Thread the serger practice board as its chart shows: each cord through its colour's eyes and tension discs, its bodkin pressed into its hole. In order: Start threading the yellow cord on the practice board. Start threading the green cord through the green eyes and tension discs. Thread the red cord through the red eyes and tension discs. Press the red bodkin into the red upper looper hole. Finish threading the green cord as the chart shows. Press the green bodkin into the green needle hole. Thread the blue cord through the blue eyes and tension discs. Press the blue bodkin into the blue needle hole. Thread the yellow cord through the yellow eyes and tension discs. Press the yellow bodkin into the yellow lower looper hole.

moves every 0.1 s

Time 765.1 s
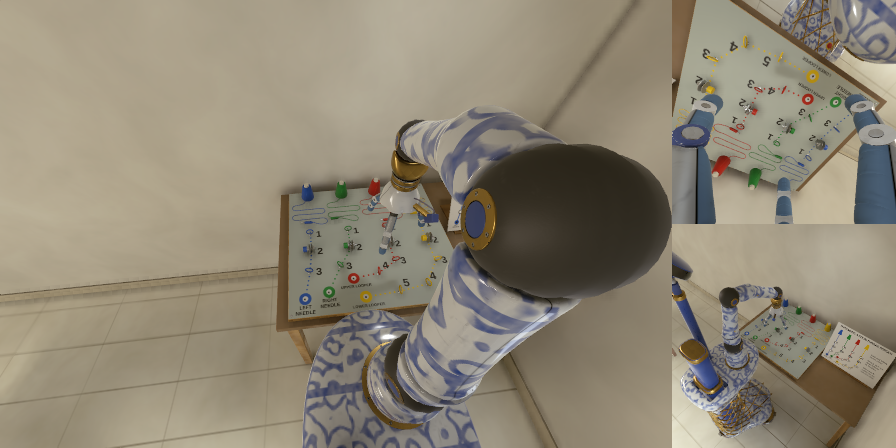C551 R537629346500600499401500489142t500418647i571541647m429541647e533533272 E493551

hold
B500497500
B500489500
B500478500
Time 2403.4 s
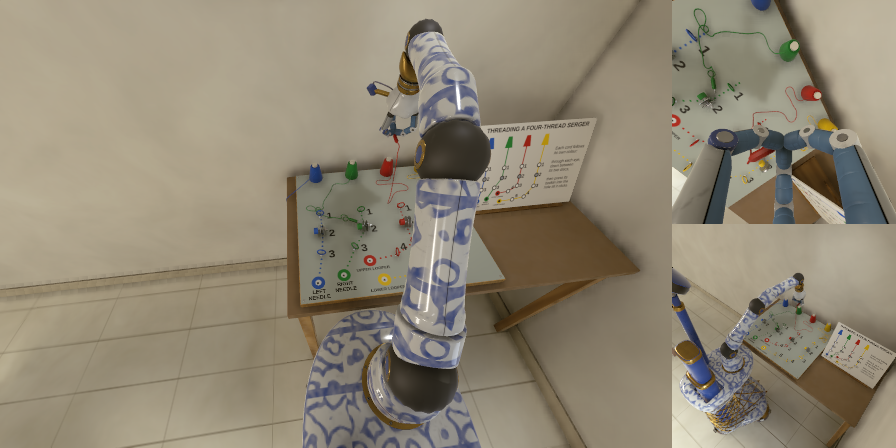C551 R543603415497597524580488558000t500492633i506504632m493504633e540554320 E494551

R483504505
R483510503
R484513503
R485515502
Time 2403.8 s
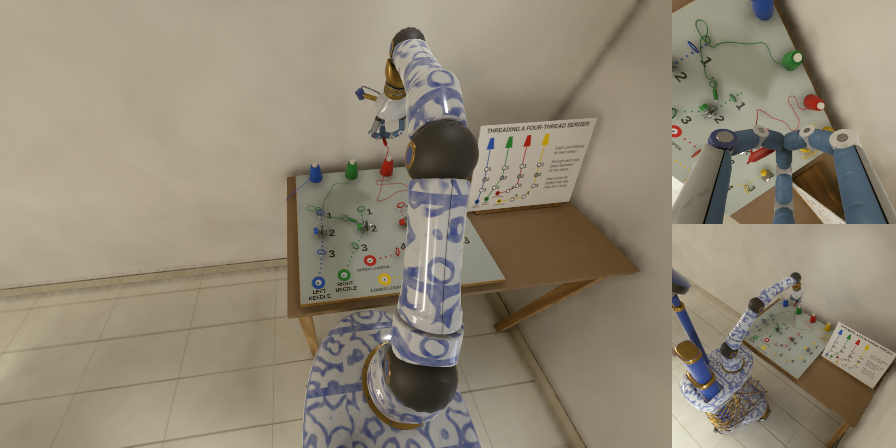C551 R536607417497597524580487558000t500492633i506504632m493504633e537555321 E494551

R485517503
R486517504
R487517506
R488516508
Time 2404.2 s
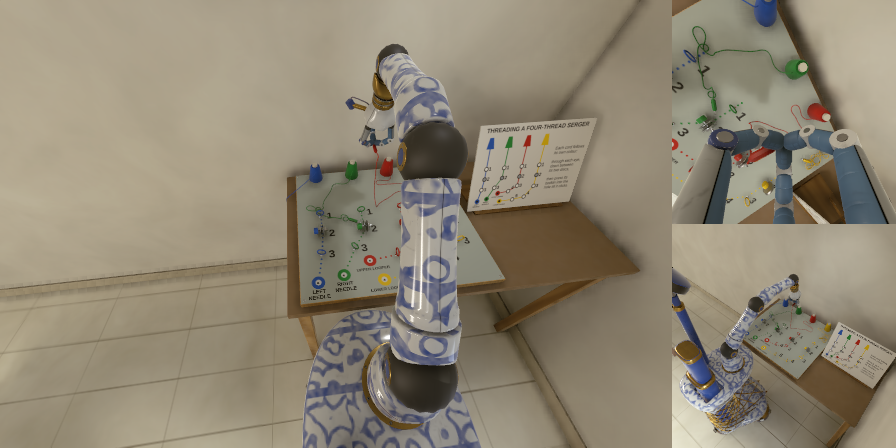C551 R530615419498597524580487558000t500492633i506504632m493504633e534557322 E494551

R490516511
R491515513
R494516514
R498516514
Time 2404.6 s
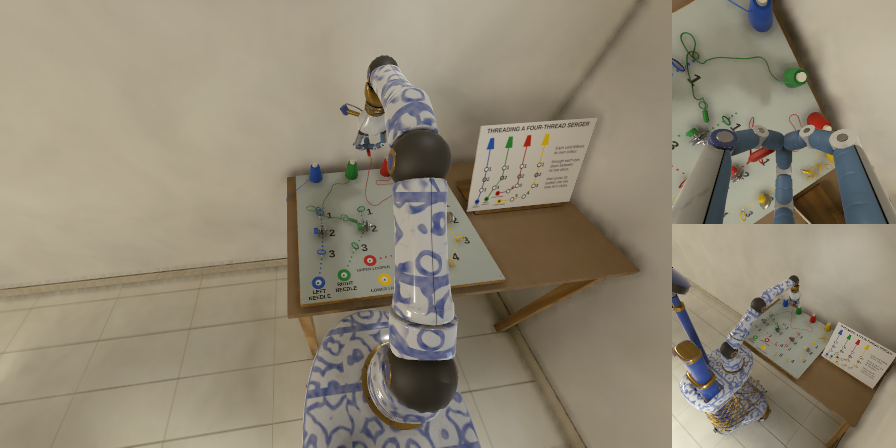C551 R527622425498597524580488558000t500492633i506504632m493504633e533563328 E494551

R502516514
R506515514
R510515513
R512516511
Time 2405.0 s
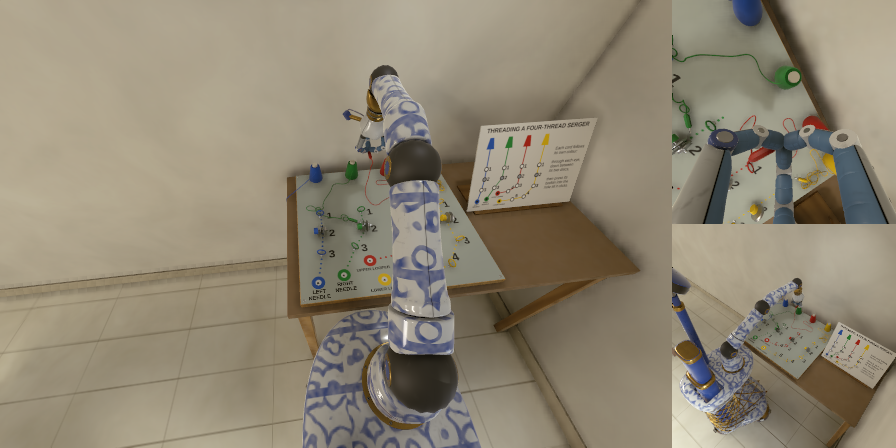C551 R530629431497597524580488559000t500492633i506504632m493504633e533571334 E494551

R513516508
R514515505
R515515501
R515516498
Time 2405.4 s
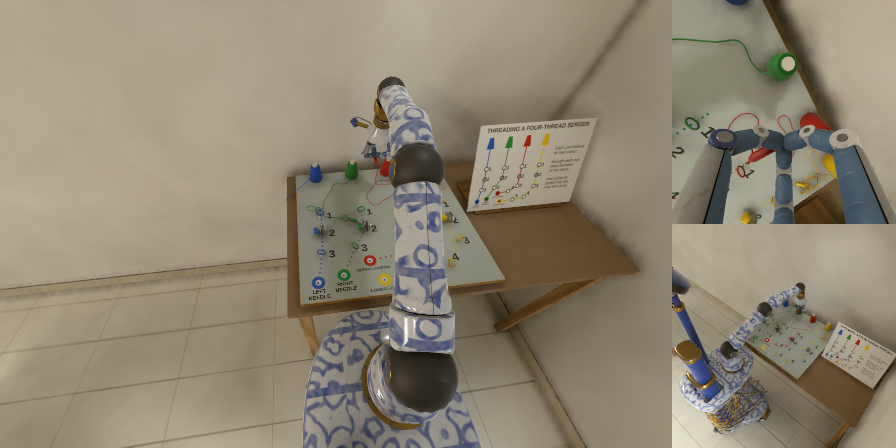C551 R536636432497597524580488559000t500492633i506504632m493504633e536574336 E494551

R514516495
R513516493
R513516492
R512515491
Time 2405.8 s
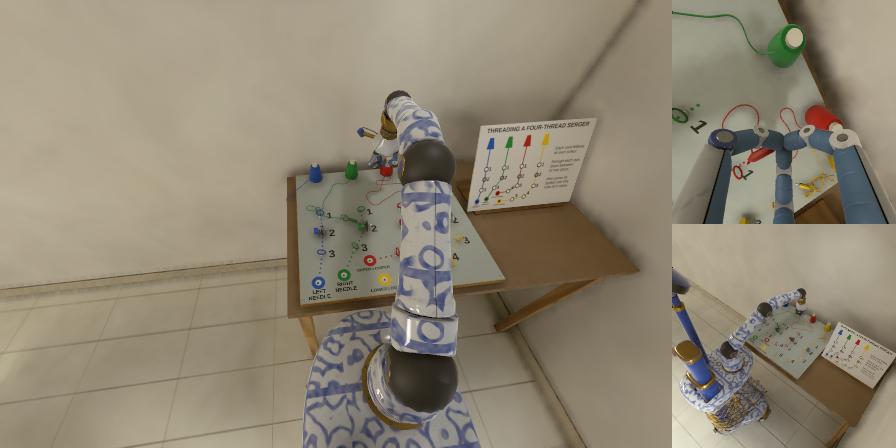C551 R542643429497597524580488559000t500492633i506504632m493504633e539571334 E494551

R511515489
R511516488
R511516489500501500500e509494494
R511516489500502500500e509494495
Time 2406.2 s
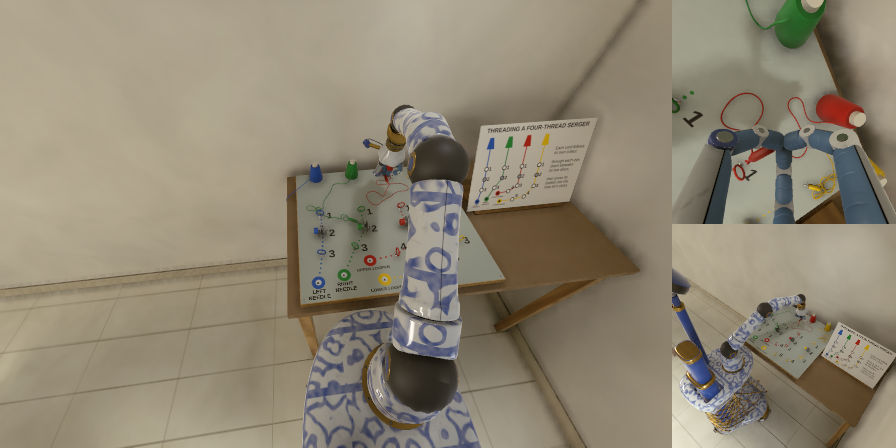C551 R547650424497597525581487558000t500492633i506504632m493504633e543568331 E494551

R511515489501502500500
R512515490501503500500
R512515491
R512513492500502500500
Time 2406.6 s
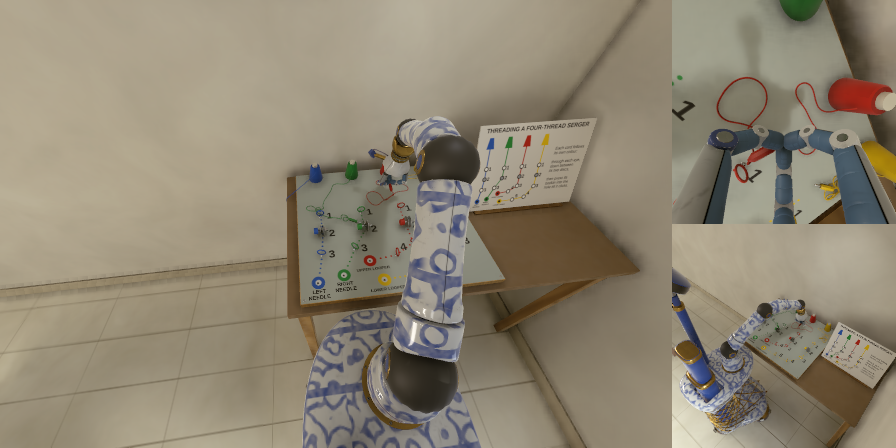C551 R552657420498597526583487555000t500492633i506504632m493504633e545566329 E494551

R512511493501502500500
R511510494501502500500
R509509495
R508507496500501500500
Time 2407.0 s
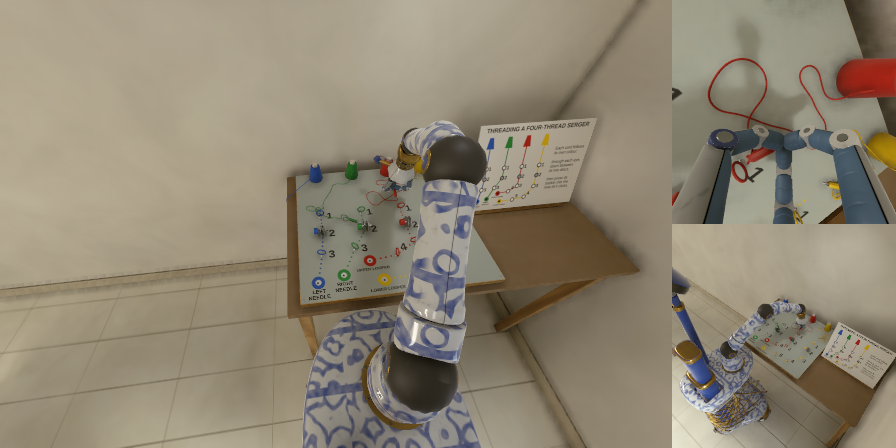C551 R556662417499596527584487553000t500492633i506504632m493504633e548565328 E494551

R507506497
R506505498
hold
hold
hold
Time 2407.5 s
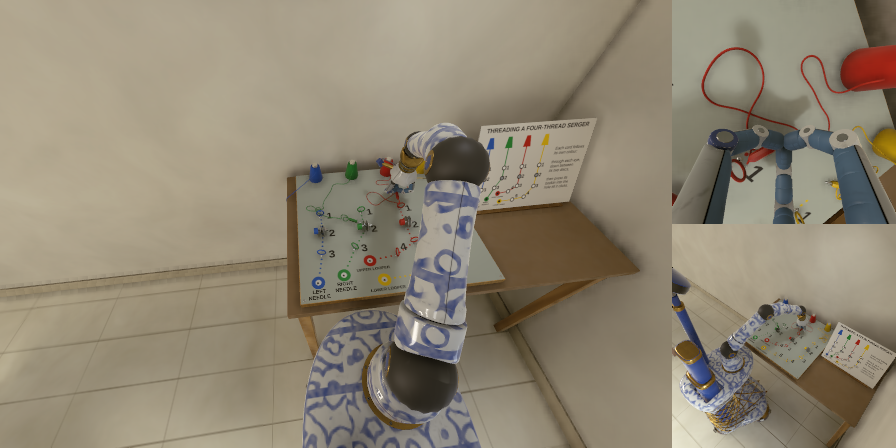C551 R558663417499596527584487552000t500492633i506504632m493504633e549566328 E494551

hold
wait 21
R501501499498500500500
R501502497496499500500
R501504497494499500500
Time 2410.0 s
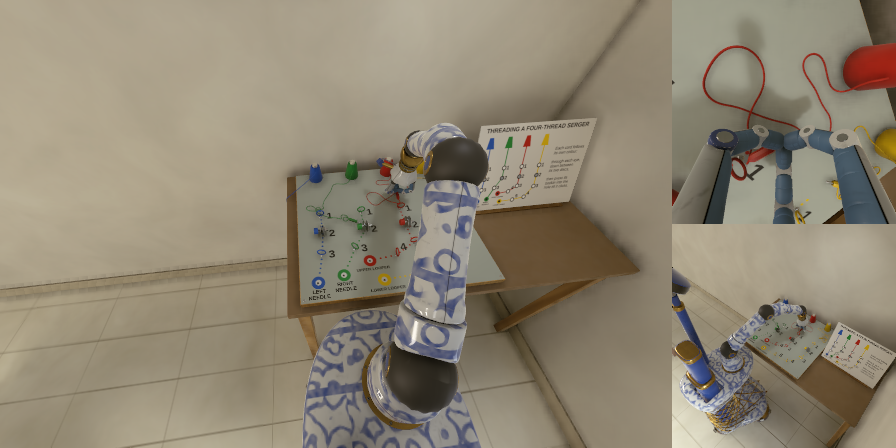C551 R558664416499597524584488553000t500492633i506504632m493504633e549567329 E494551

R501504496493499499500
R501504496494498499500
R501503495494499500500
R502503495494500500500
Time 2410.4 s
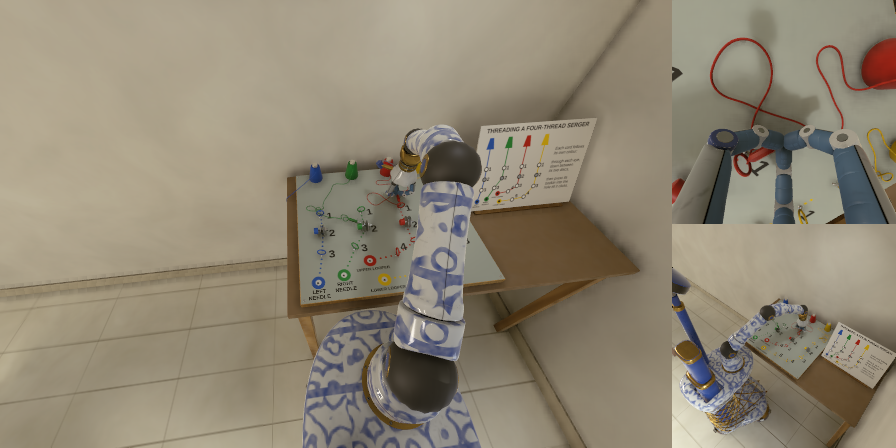C551 R559666414499599514583493556000t500492633i506504632m493504633e549570332 E494551

R501503495495500499500
R501502494496500499500
R501501494496500500500
R501501494497500500500
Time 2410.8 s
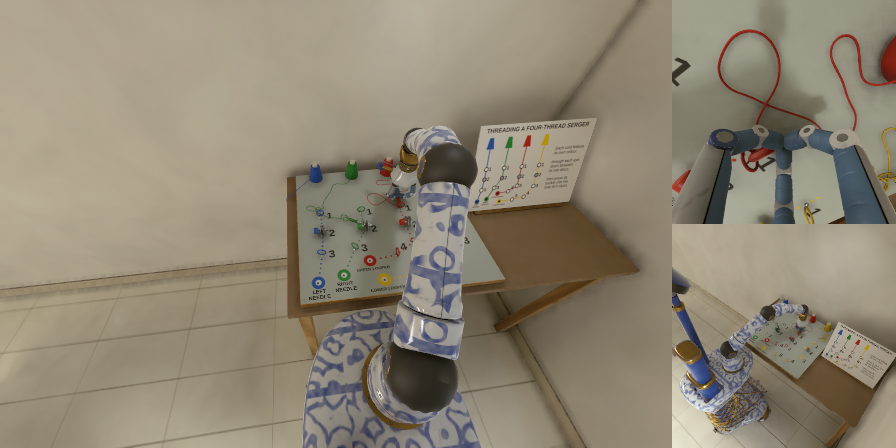C551 R559667411499600508583496556000t500492633i506504632m493504633e548572333 E494551

R501501494497500500500
R500501494
R501501494498500500500
R501500493
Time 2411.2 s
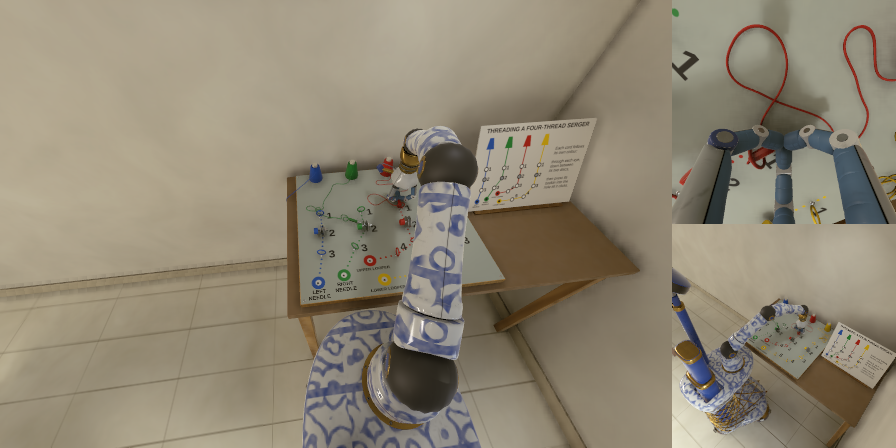C551 R559667409500600504583498556000t500492633i506504632m493504633e548572333 E494551

R501501493
R501501494
R501500495
R500500496
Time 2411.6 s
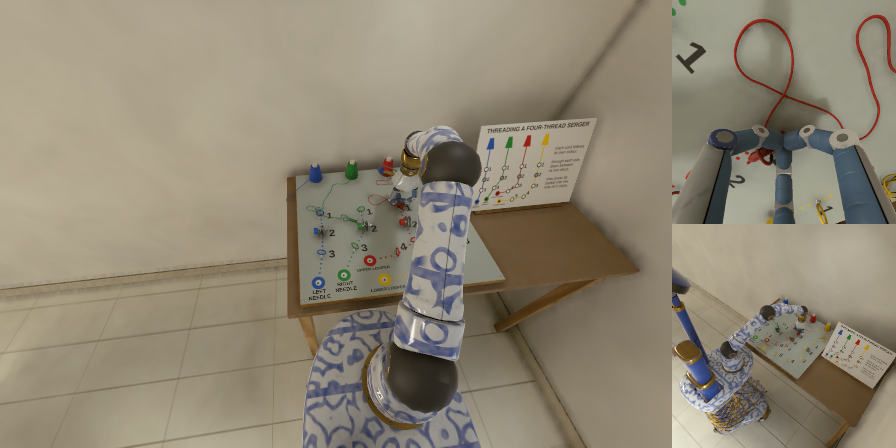C551 R560667406500600504583498556000t500492633i506504632m493504633e549570331 E494551

R500500496
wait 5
Ri497498498m503496497
hold
hold
hold
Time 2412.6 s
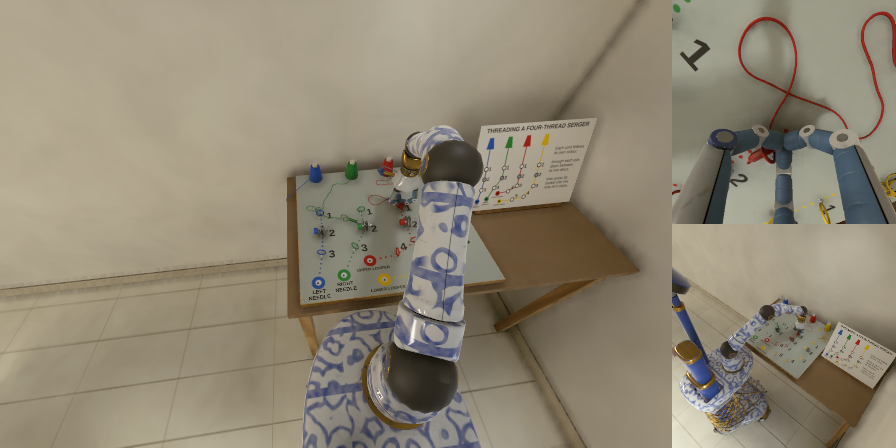C551 R560668405499600504583498556000t500492633i506504632m493504633e549569331 E494551

hold
Rm502497498
hold
Ri498498498
hold
hold
Rt500502498i498499499
Rm502498498
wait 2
Rt500502499
Rm502498499
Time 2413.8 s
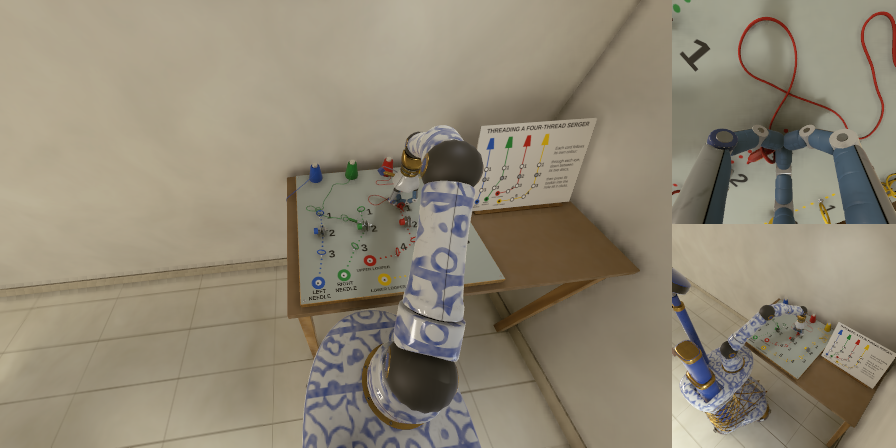C551 R560668405499600504583498556000t500492633i507504633m493504633e549569331 E494551

Ri499499499
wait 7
Rm501499499
hold
hold
hold
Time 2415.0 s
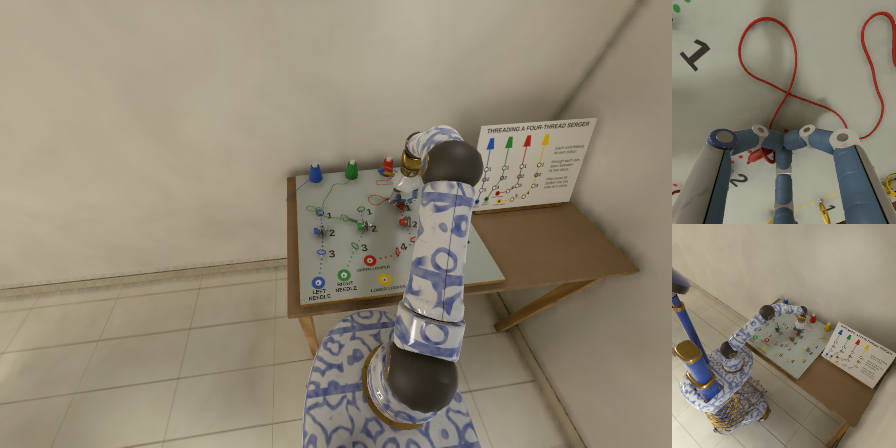C551 R560668405499600504583498556000t500492633i507504633m493504633e549569331 E494551

R500499500m502498498
R500498500
R500497500
R500497500
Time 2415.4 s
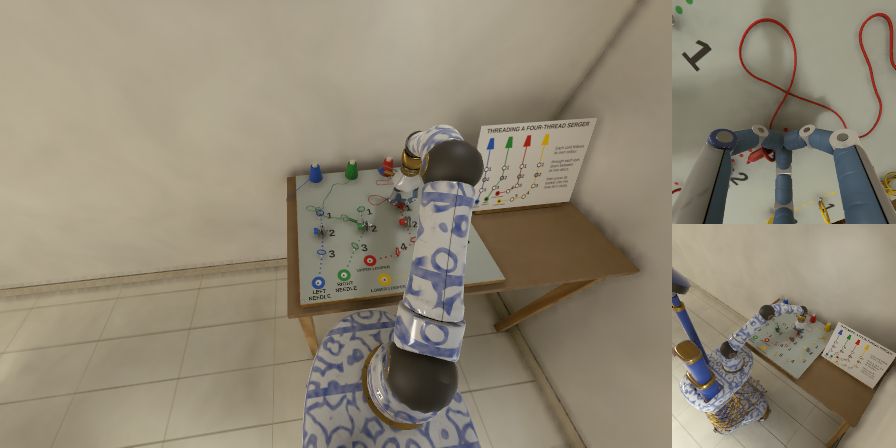C551 R560667405499600504583498556000t500492633i507504633m493504633e549569331 E494551

R500497500
hold
hold
R500499500
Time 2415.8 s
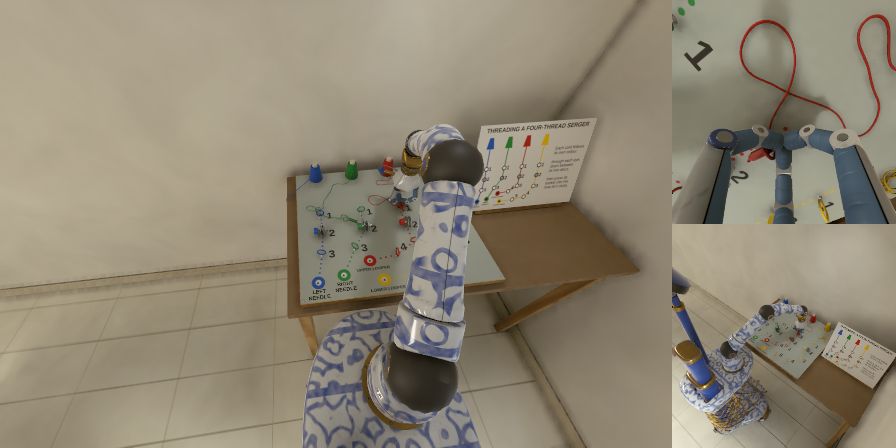C551 R560666405499600504583498556000t500492633i507504633m493504633e548568330 E494551

hold
hold
hold
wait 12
R500499500498500500500
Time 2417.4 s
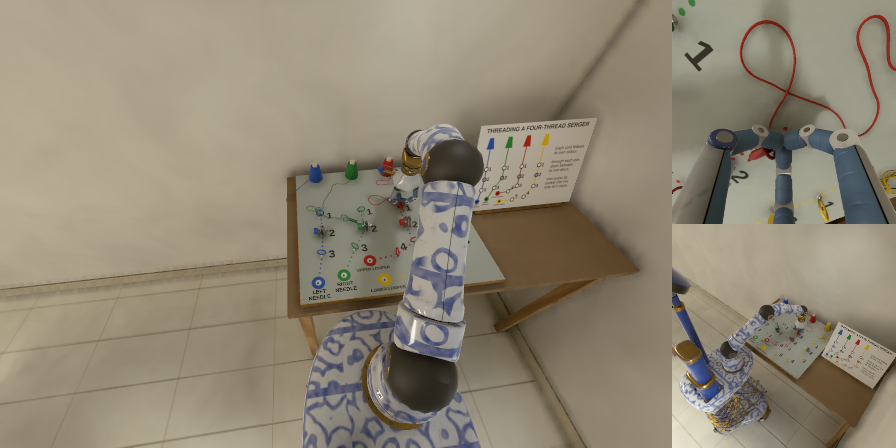C551 R560666405499600504583498556000t500492633i507504633m493504633e548568330 E494551

R500499500496500499500
R500500500495500499500
R500500500495500500500
R500500500495500500500
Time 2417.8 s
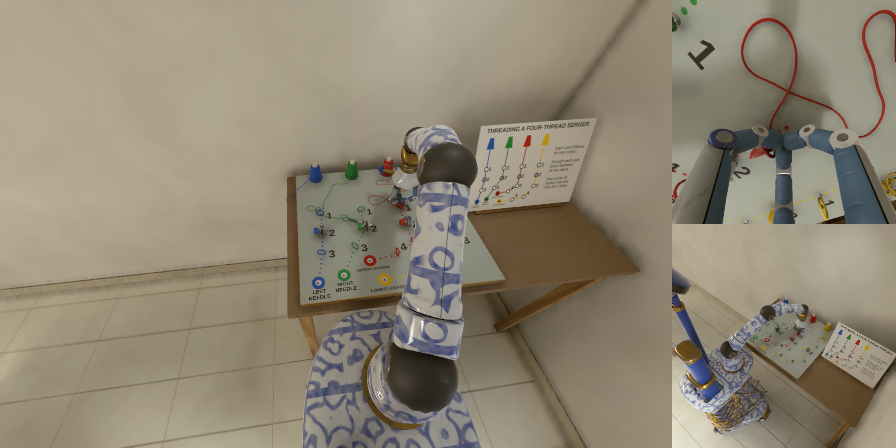C551 R560666405500600497583502556000t500492633i507504633m493504633e548572333 E494551

R500500500496500499500
R500499500496500499500
R500500500495500500500
R500500500
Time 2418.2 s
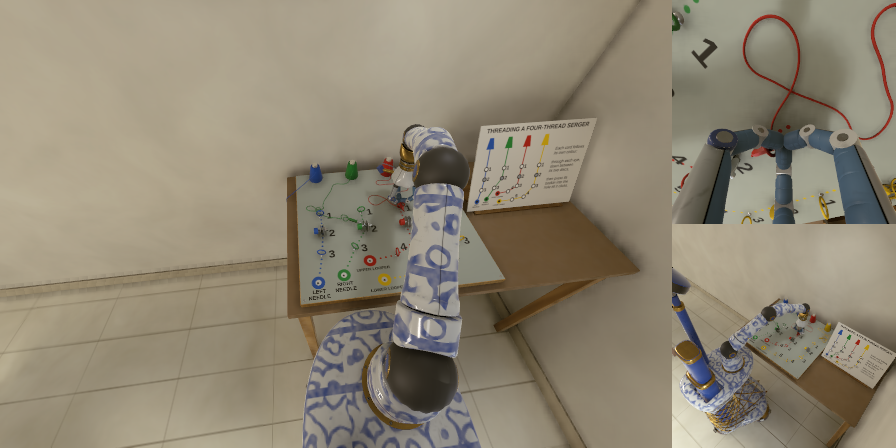C551 R560666405501600490583505556000t500492633i507504633m493504633e547576335 E494551

hold
hold
hold
hold
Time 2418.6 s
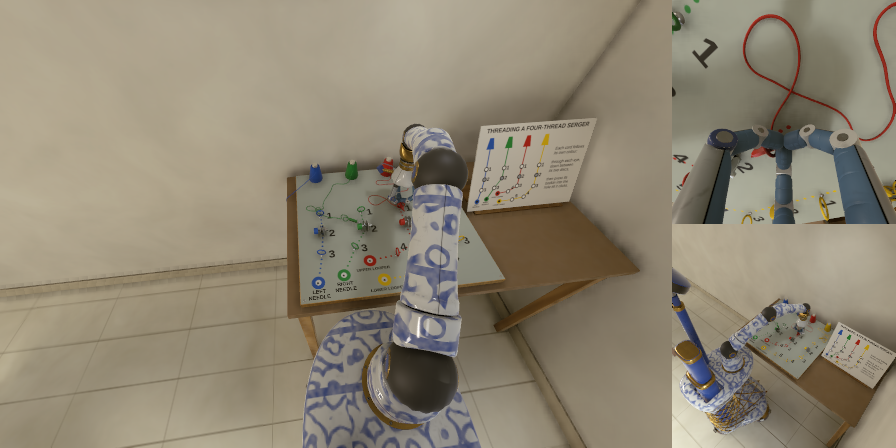C551 R560666405501599489583505556000t500492633i507504633m493504633e547576336 E494551

R500500500
R500501500
R500502500
R500502500
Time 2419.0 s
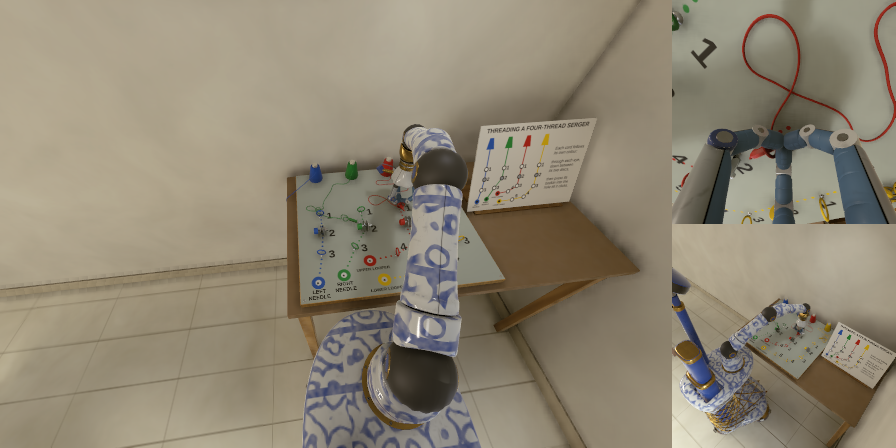C551 R560667405501599489583505556000t500492633i507504633m493504633e547577336 E494551

hold
hold
R500500500
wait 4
R500500500502499500500i498499499m503498498
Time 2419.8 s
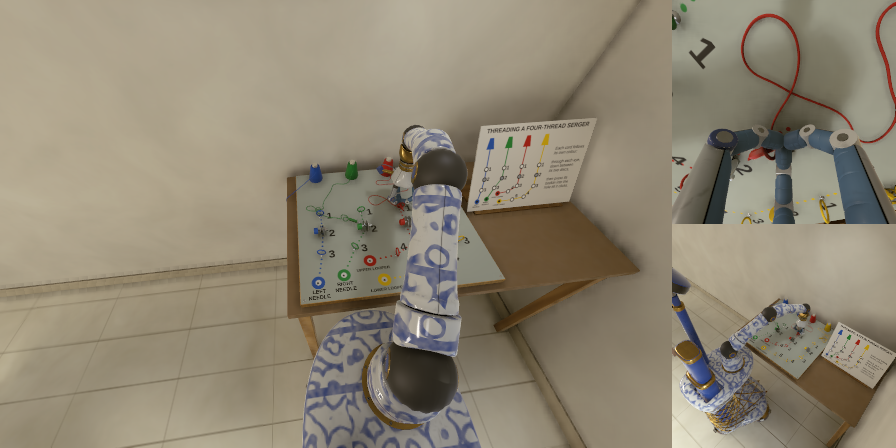C551 R560667405501599489583505556000t500492633i507504633m493504633e547577336 E494551

R500500500504499500500t500503498
R499499499505499501500
R499499500506499501500
R500499500506498500500
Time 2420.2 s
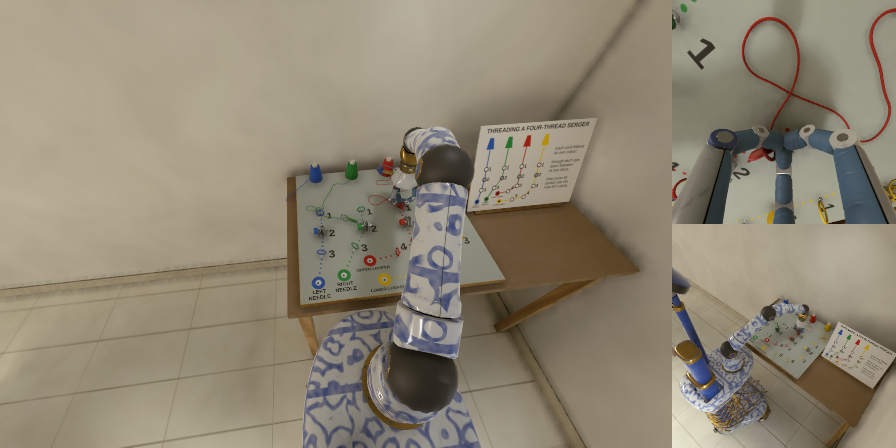C551 R560667405500600497582502558000t500492633i507504633m493504633e548572333 E494551

R499500499505498500500
R499500500505499501500
R500499500505499501500
R500499500505499501500
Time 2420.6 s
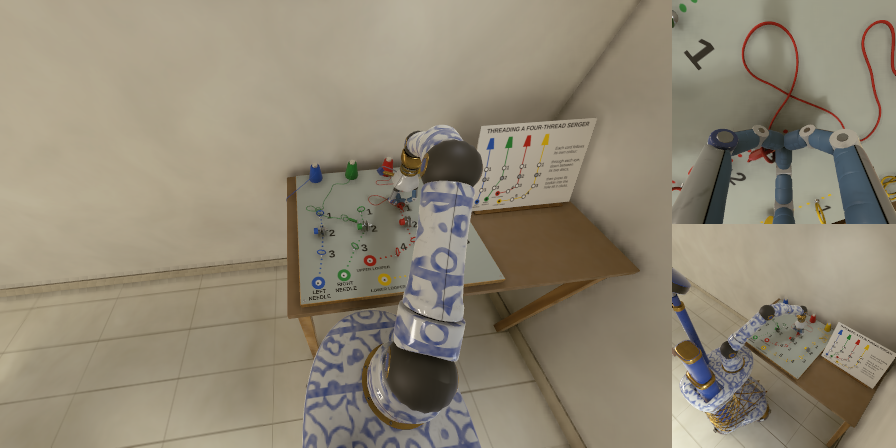C551 R559667405499600504580498559000t500492633i507504633m493504633e548568330 E494551

R499499500505499501500
R499499500505498500500
R499499499505498500500
R500499499505498501500
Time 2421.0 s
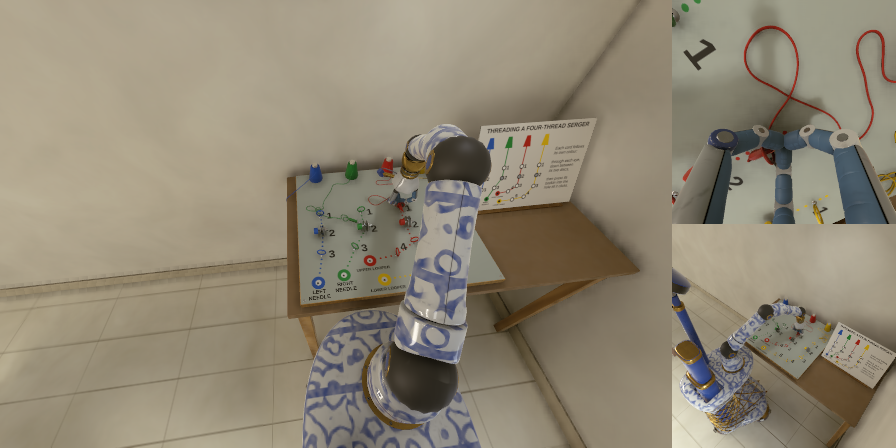C551 R559667405499599512579494561000t500492633i507504633m493504633e549565328 E494551

R500499499505498501500
R499499499504497501500
R499499499504497501500
R500499499505498501500
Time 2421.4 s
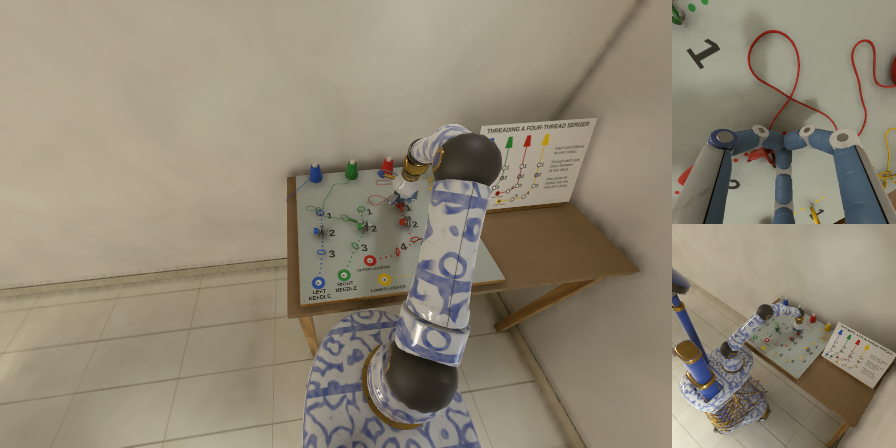C551 R559667405497598518577491564000t500492633i507504633m493504633e551562325 E494551

R500499500505498501500
R499499499504497501500
R500499499504497501500
R500499499505498501500
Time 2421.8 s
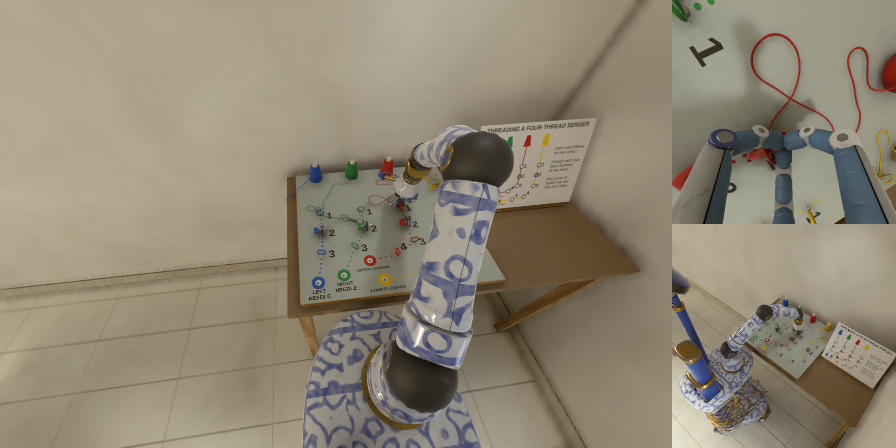C551 R559666405494597525574487566000t500492633i507504633m493504633e553560323 E494551

R500500499505498501500
R500500499505498501500
R500500500505498501500
R501501500505499501500
